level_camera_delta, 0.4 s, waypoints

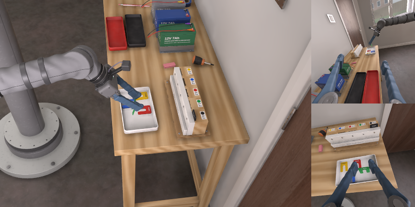R -17 813 716, 64 76 11, 17 0 -99, 36. L -149 698 1236, 39 15 -91, -86 42 -30, 124. Camera 914, 4 75 66, 100 -6 0

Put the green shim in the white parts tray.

R484543499496499524464 L500500500
